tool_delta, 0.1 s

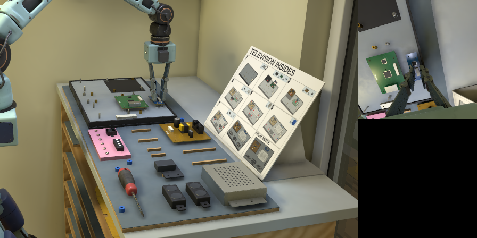R -45 576 1774, 1 100 0, 95 -1 32, 17. Base. Camera 644, 1 35 94, 100 -4 0

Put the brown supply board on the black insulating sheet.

R500500491500500500500 B500500500
